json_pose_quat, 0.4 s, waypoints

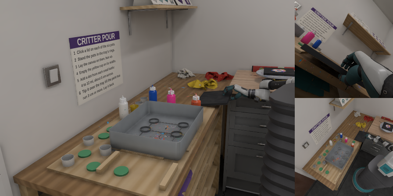R 567 -375 40, 78 29 -55, 52 20 83, 22, tips 15 27 124, 22 65 124, 4 65 124, -12 64 121, -27 65 109. Base. Camera -178 1072 568, 68 -66 -32, -71 -70 -4
{"arm": {"position": [0.567, -0.375, 0.040], "rotation": [0.270, 0.503, 0.724, 0.387], "gripper": 0.022, "thumb": [0.015, 0.027, 0.124], "index": [0.022, 0.065, 0.124], "middle": [0.004, 0.065, 0.124], "ring": [-0.012, 0.064, 0.121], "little": [-0.027, 0.065, 0.109]}, "base": [0.000, 0.000, 0.000]}

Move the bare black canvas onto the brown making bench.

{"arm": {"position": [0.564, -0.376, 0.023], "rotation": [0.269, 0.503, 0.725, 0.386], "gripper": 0.046, "thumb": [0.014, 0.013, 0.124], "index": [0.021, 0.076, 0.126], "middle": [0.004, 0.077, 0.125], "ring": [-0.012, 0.077, 0.121], "little": [-0.027, 0.080, 0.109]}}
